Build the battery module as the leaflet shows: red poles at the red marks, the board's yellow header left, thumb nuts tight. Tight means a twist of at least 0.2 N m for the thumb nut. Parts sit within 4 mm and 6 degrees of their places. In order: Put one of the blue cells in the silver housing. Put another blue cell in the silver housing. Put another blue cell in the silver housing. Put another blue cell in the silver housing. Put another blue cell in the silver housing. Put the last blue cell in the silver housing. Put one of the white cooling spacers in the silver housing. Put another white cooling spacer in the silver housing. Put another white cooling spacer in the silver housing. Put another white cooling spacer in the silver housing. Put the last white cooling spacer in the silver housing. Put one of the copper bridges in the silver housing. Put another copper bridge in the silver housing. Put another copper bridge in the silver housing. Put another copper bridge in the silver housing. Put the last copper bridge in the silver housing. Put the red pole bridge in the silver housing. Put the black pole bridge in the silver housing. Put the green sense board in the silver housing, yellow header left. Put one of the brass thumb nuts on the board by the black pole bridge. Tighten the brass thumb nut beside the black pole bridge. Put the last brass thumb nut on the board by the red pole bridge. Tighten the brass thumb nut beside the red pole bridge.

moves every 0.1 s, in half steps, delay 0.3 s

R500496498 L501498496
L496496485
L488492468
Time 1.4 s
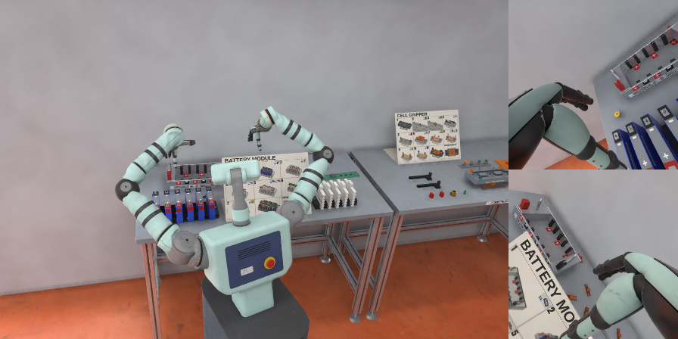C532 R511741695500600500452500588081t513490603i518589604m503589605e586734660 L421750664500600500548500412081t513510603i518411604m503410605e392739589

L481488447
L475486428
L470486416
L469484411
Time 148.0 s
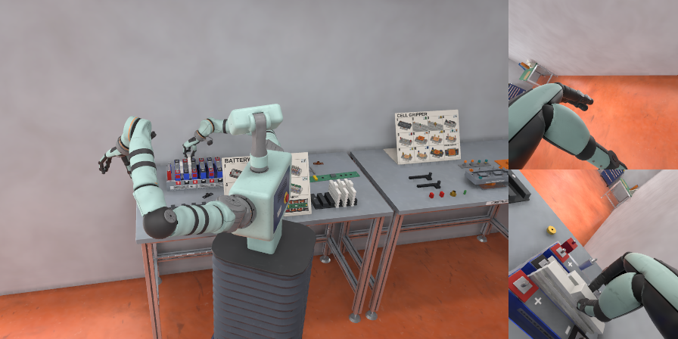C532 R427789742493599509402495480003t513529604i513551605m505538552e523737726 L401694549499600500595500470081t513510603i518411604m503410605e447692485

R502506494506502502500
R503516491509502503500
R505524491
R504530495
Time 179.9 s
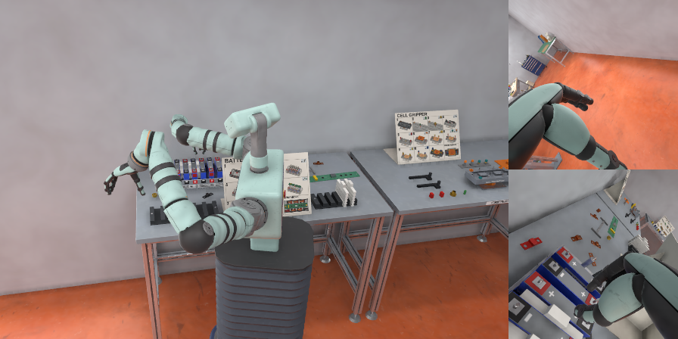C532 R446782745501600500599499513013t512521605i513558605m506536562e441719672 L412694526500600500600500490081t513510603i518411604m503410605e472692473

B483511432
B483512429
B483511431
B484510435
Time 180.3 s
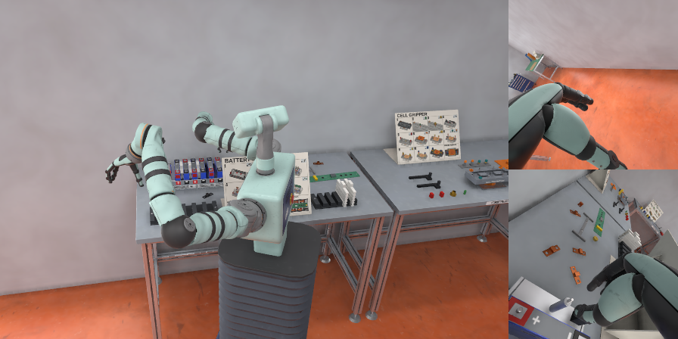C532 R482782751500600500600500494013t512521605i513558605m506536562e464719680 L409694542499600500596501472081t513510603i518411604m503410605e457692479

B486510442
B488508451
B491506464
B495503479
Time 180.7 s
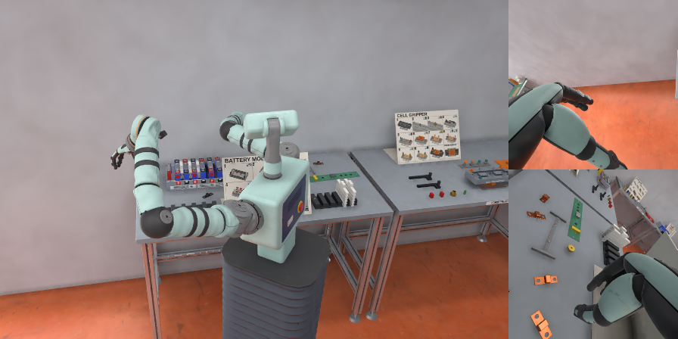C532 R521782750500600500597500474013t512521605i513558605m506536562e489719684 L408694559499600500588501453081t513510603i518411604m503410605e442692488

hold
hold
hold
hold
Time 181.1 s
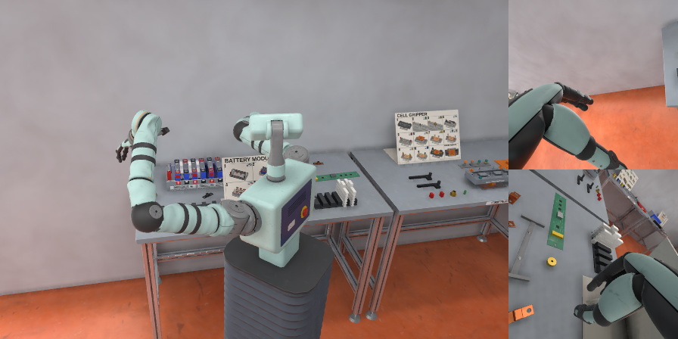C532 R535782747500600500594500467013t512521605i513558605m506536562e498719684 L408694565499600500585501447081t513510603i518411604m503410605e437692492

hold
hold
hold
hold
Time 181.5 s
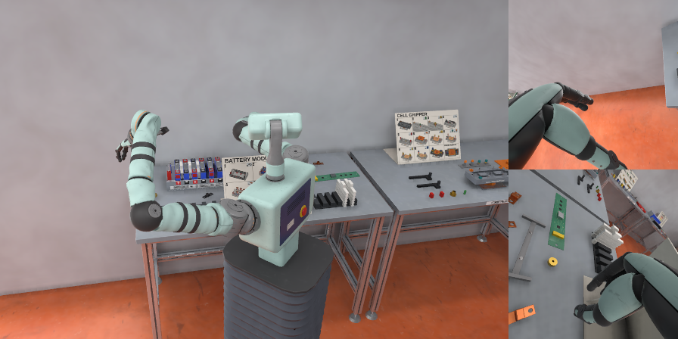C532 R535782748500600500595500467013t512521605i513558605m506536562e498719684 L408694566499600500585500447081t513510603i518411604m503410605e437692492

hold
R524498496500498500500
R553500493500496500500
R577500489500492500500
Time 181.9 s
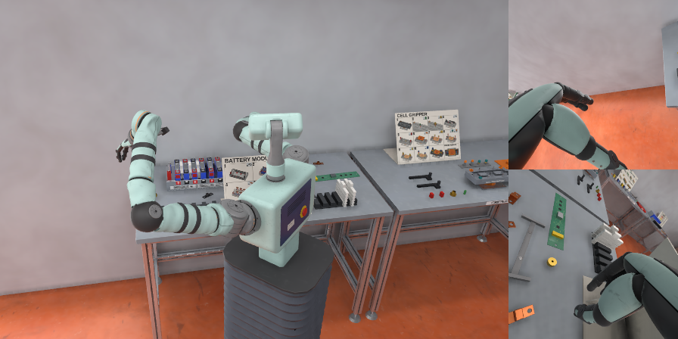C532 R535782747501600500595500467013t512521605i513558605m506536562e498719684 L408694566500600500585501447081t513510603i518411604m503410605e437692492

R596502486500488500500
R606502485500486500500
R610502485500484500500
R610504485500480500500
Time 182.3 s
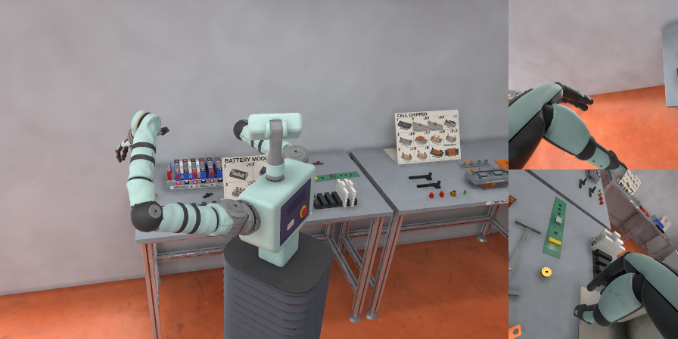C532 R550783745500600500596500473013t512521605i513558605m506536562e500717685 L408694566500600500585501447081t513510603i518411604m503410605e437692492

R610504485502480498500
R610502485502480498500
R612502484500478498500
R612502480500478498500
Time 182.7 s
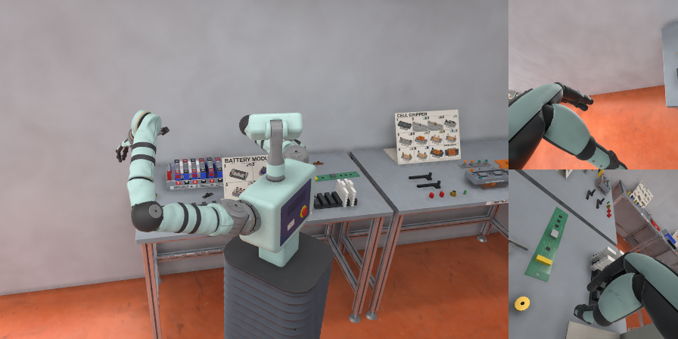C532 R574784742500600500599500487013t512521605i513558605m506536562e507713691 L408694566500600500585500447081t513510603i518411604m503410605e437692492

R609504475502480500500
R604506463502480500500
R597506448500480498500
R584508433500482498500
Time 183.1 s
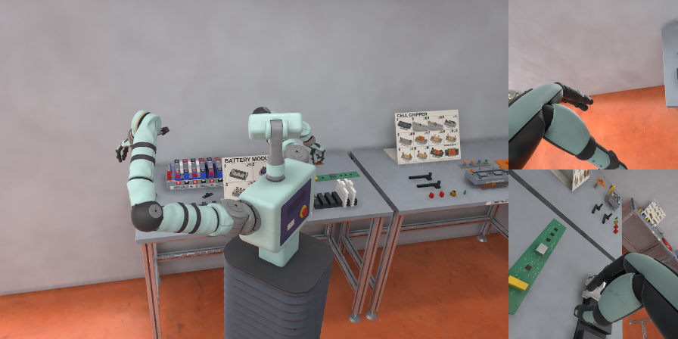C532 R598785737500600500600500503013t512521605i513558605m506536562e523705699 L408694566500600500585500447081t513510603i518411604m503410605e437692492

R571508422502484500500
R553510422502488500500
R538512427500492500500
R527508440498494500500
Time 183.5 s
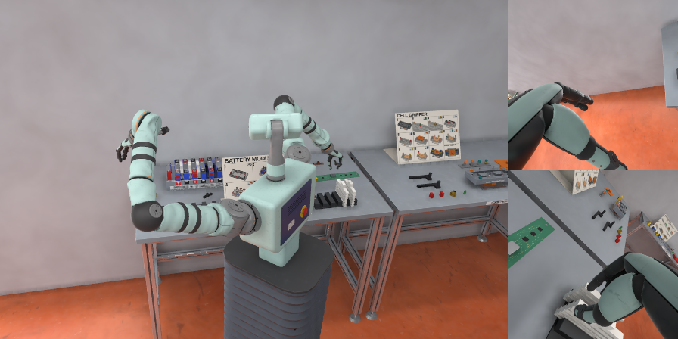C532 R617787724500600500599500517013t512521605i513558605m506536562e549689700 L408694566500600500585500447081t513510603i518411604m503410605e437692492

R518504453500494500500
R508500475
R503498492
hold
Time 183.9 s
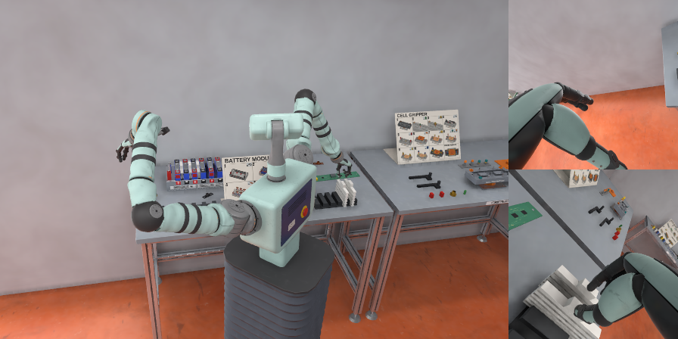C532 R623790710500600500597500523013t512521605i513558605m506536562e567683695 L408694566500600500585500447081t513510603i518411604m503410605e437692492

hold
R502508498
R502520496
R502524496
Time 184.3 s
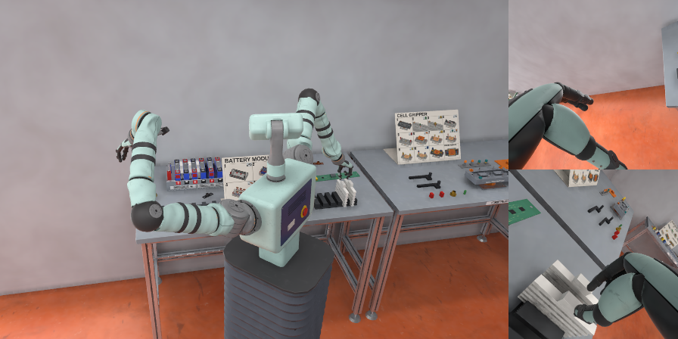C532 R624790709500600500597500523013t512521605i513558605m506536562e568682694 L408694566500600500585500447081t513510603i518411604m503410605e437692492

R502524498
R502522498
R500520498
hold
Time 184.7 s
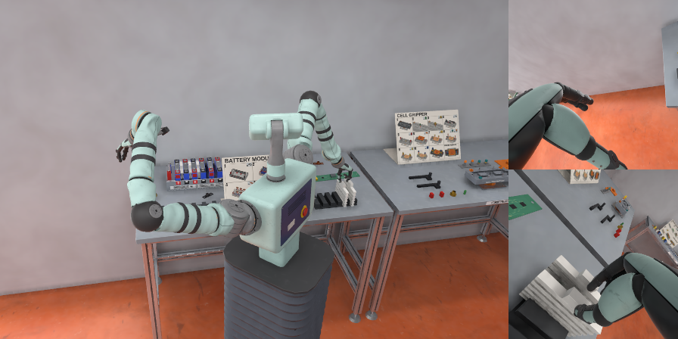C532 R624796709500600500597500523013t512521605i513558605m506536562e570687696 L408694566499600500585501447081t513510603i518411604m503410605e437692492

R500500498
hold
hold
Rt500503500i500497500
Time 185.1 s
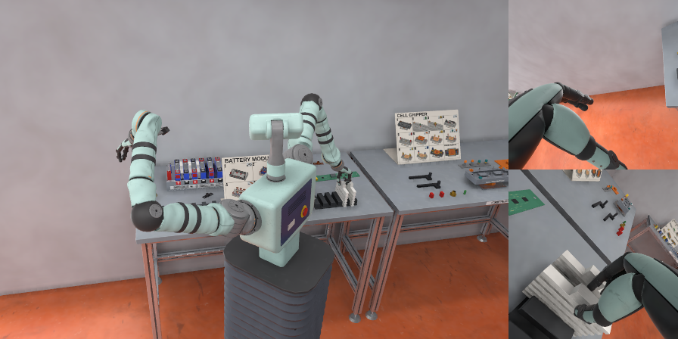C532 R624799709500600500597500523013t512521605i513558605m506536562e571689697 L408694566499600500585501447081t513510603i518411604m503410605e437692492

Rt500506500i500495500
Ri500495500
Rt500505500i500494500
Rt500505500i500494500
Rt500505500i500494500
Rt501504499i501496499
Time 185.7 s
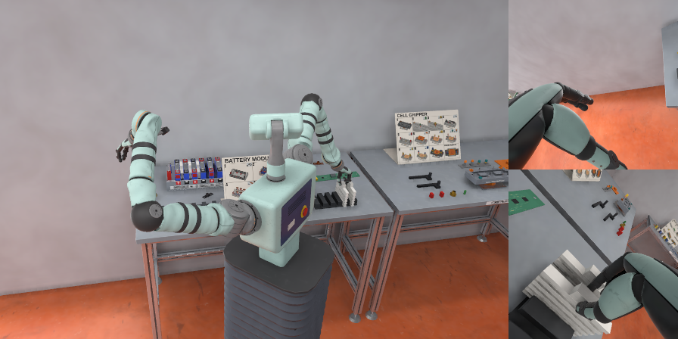C532 R624799709500600500597500523006t512526605i513553606m506536562e572689697 L408694566499600500585501447081t513510603i518411604m503410605e437692492

Rt501509497i502491497m500500498
Rt501514494i502487494m500500497
Rt501514495
Rt501516495i502485495m500500497
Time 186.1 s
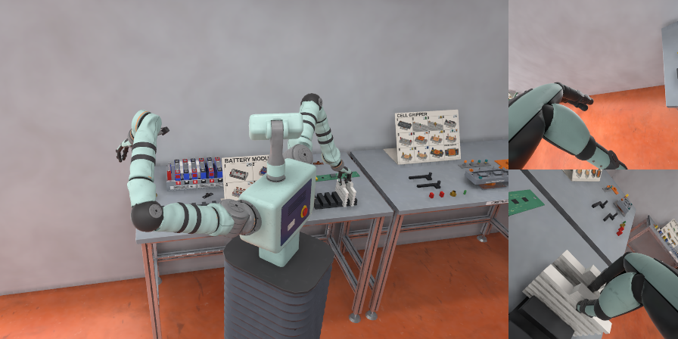C532 R624799709500600500597500523004t513527605i513551606m506536562e571689697 L408694566499600500585500447081t513510603i518411604m503410605e437692492

Rt502515495m500500497
hold
hold
Ri503485494m500500497
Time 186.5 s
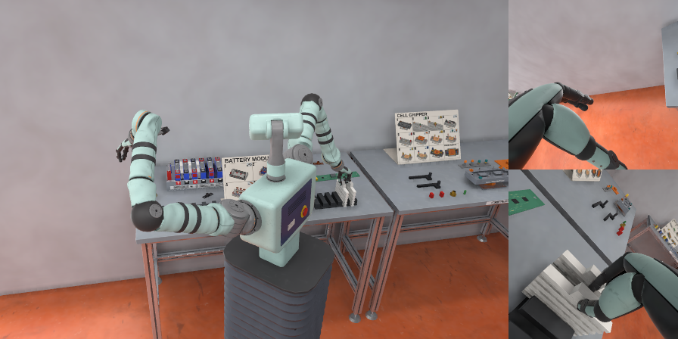C532 R624799709500600500597500523002t512529604i513550606m506537558e572689697 L408694566499600500585501447081t513510603i518411604m503410605e437692492

R502494498
R502480498
R500464498m500500498
R498450498
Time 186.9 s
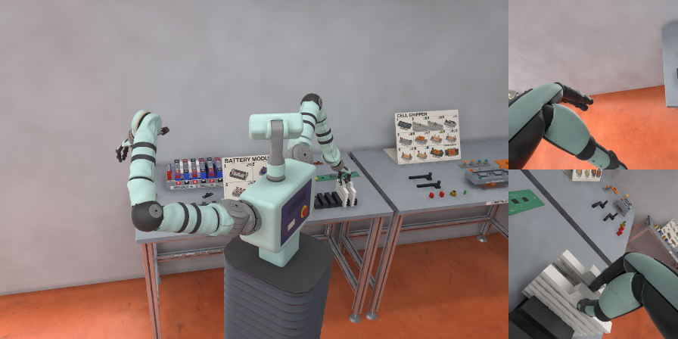C532 R624798709500600500597500523002t513528604i514550606m506537555e571689697 L408694566499600500585501447081t513510603i518411604m503410605e437692492

R500436496
R500424498m500501499
R500418498
R502416498
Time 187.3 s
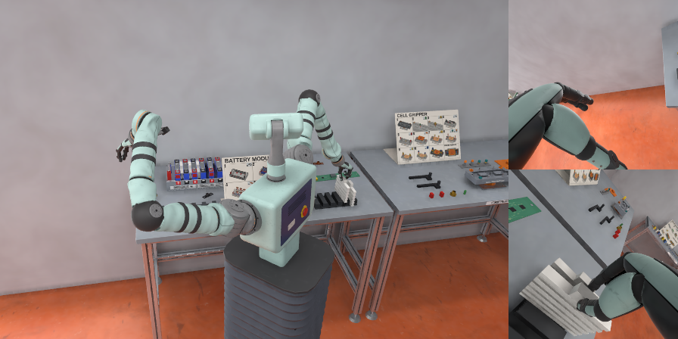C532 R624788709500600500597500523002t513528604i514550606m506537554e567681694 L408694566499600500585500447081t513510603i518411604m503410605e437692492

R502422498
R502436498
R500452498
R500474498
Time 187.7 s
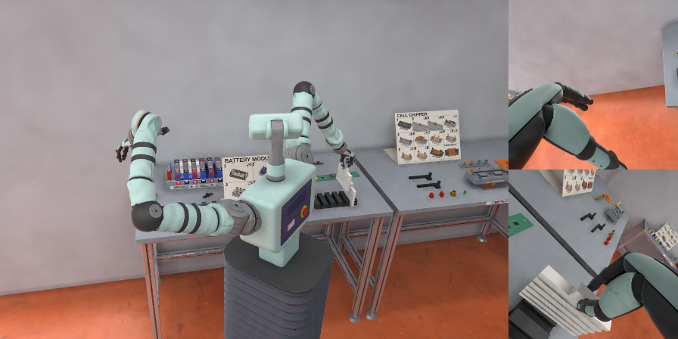C532 R624771709500600501597500523003t513528604i514550606m506538553e559670686 L408694566499600500585500447081t513510603i518411604m503410605e437692492

hold
hold
hold
R502496498
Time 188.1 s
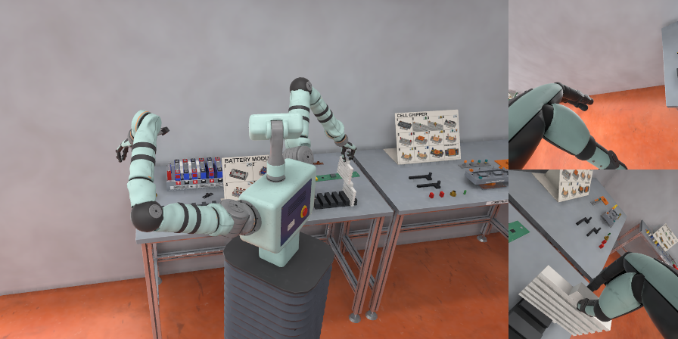C532 R623765709500600500597500523003t513528604i514550606m506538553e556667683 L408694566499600500585500447081t513510603i518411604m503410605e437692492

B499498503
B495493513
B489486527
B484478541
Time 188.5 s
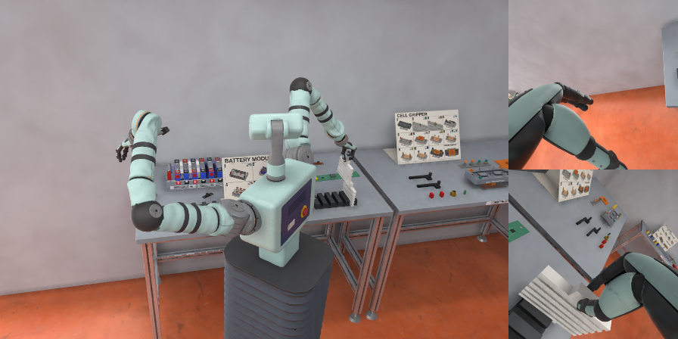C532 R623764709500600500597500523003t513528604i514550606m506538553e556667683 L408694566500600500585500447081t513510603i518411604m503410605e437692492

B480471552
B477466561
B475463567
B474462571
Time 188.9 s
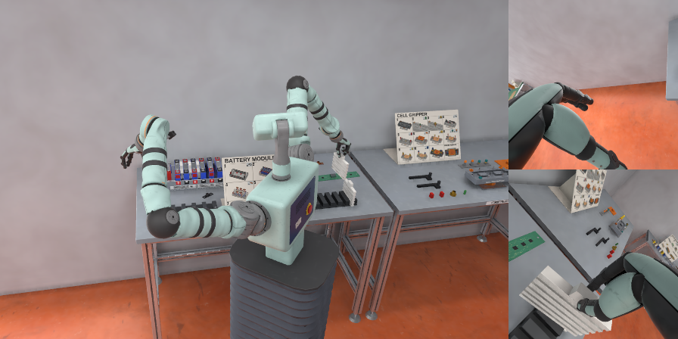C532 R617764723500600500594500534003t513528604i514550606m506538553e555667690 L420694554500600500591500458081t513510603i518411604m503410605e459692486

B474462571
Rt503515495 B475463567
B478466561
B481471552
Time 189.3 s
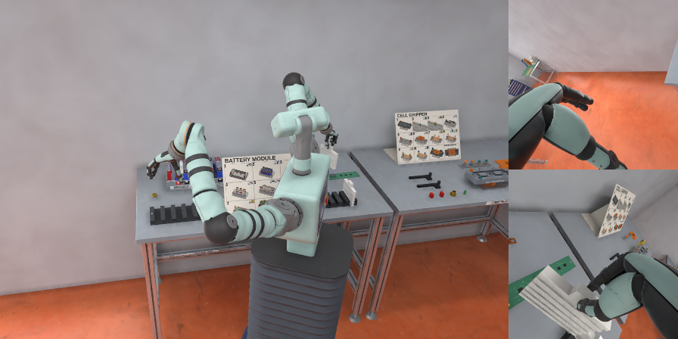C532 R603765748500600500584500554003t513528604i514550606m506538553e547667701 L447694541499600500598501478081t513510603i518411604m503410605e498692481

B484478540
B489485528
R496492492 B495493514
R496492492501500498500
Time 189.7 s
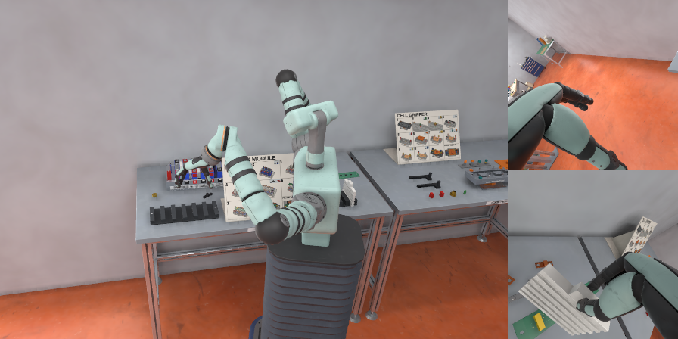C532 R588765764500600500575501567003t513528605i514550606m506538553e541667709 L468694536499600500600501494081t513510603i518411604m503410605e528692484

hold
hold
hold
hold
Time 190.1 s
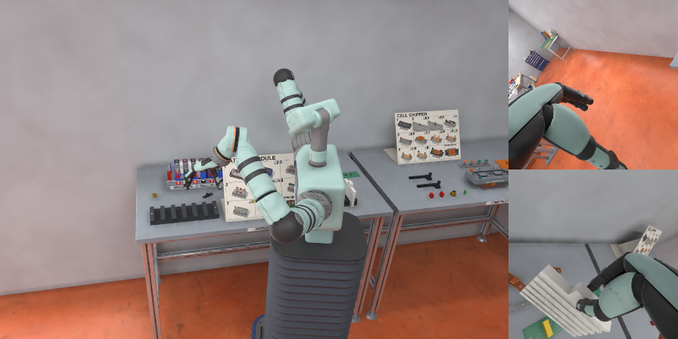C532 R585764765500600500573500568003t513528605i514550606m506538553e539667709 L470694533499600500600501497081t513510603i518411604m503410605e532692484

hold
hold
R500496497
hold
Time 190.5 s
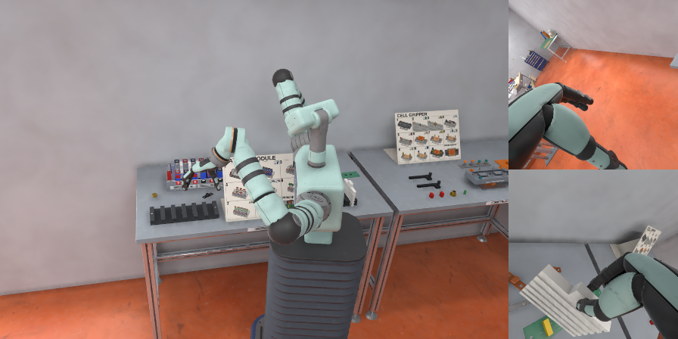C532 R585765766500600500573500568003t514528605i514550606m506538553e539667710 L470694534499600500600501497081t513510603i518411604m503410605e532692484

hold
R503502500e500506500 L501504498e498506499
R503518500e497520500 L502520501e496522499
R503534500e496536502 L500536500e494538498
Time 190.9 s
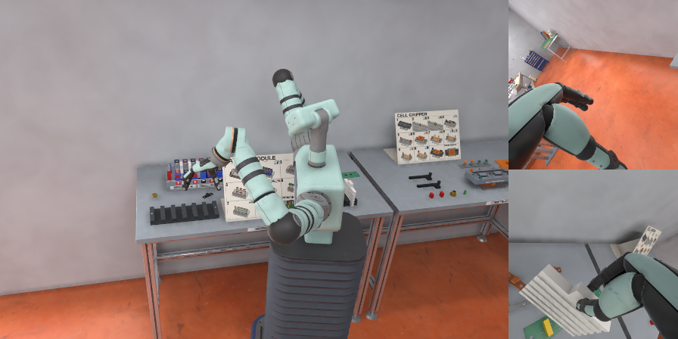C532 R585765765500600500573500568003t514528605i514550606m506538553e539667710 L470694534500600500600500497081t513510603i518411604m503410605e532692484

R500544500e495544504 L498546499e494546498
R498548499e495548507 L500550497501500498500e495550497
R501544498500500500500e497546505 L501546498e493548495
R504538498e498542503 L506538499e492546497
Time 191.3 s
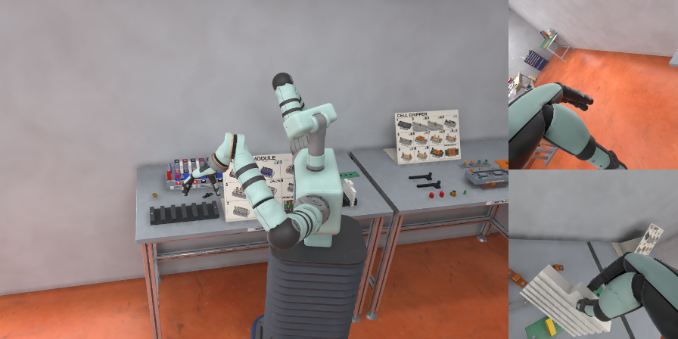C532 R585772766501600500573500568003t514528605i514550606m506538553e539674711 L469702534500600500600500497081t513510603i518411604m503410605e531699484

R506528499e500534497 L508524499499500502500e491540499
R506514499e503520492 L510508497e492528501
L508498499
hold
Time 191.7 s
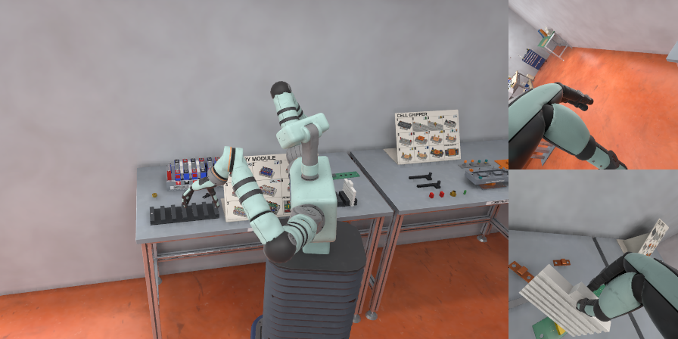C532 R585782766501600500573499568003t514528605i514550606m506538553e539684711 L469712534500600500600500497081t513510603i518411604m503410605e529710483

hold
hold
R482494495500494500500
R460490491500488500500
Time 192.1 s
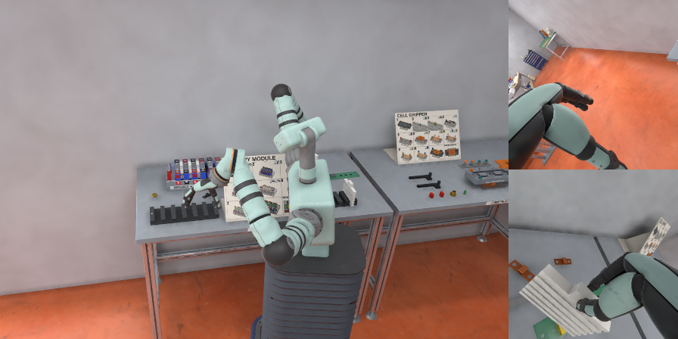C532 R585782766501600500573500568003t514528605i514550606m506538553e539684711 L470712534499600500600501497081t513510603i518411604m503410605e529711483

R443488487500482500500
R430486485500476500500
R417484483499466502500
R406482481499458502500
